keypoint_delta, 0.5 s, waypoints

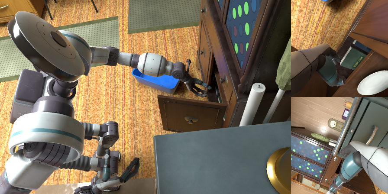R -260 1059 359, 32 -22 92, 94 1 -33, 119, tips 21 -14 152, 30 130 154, 6 130 155. L 215 1379 894, 88 26 -39, 24 -97 -11, 61, tips 22 -17 153, 30 -98 155, 6 -99 154. Camera 1778, -12 84 53, 99 14 0

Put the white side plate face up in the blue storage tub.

Rt500500500i500500500m500500500 L567497460523498603516506585t500500500i500500500m500500499
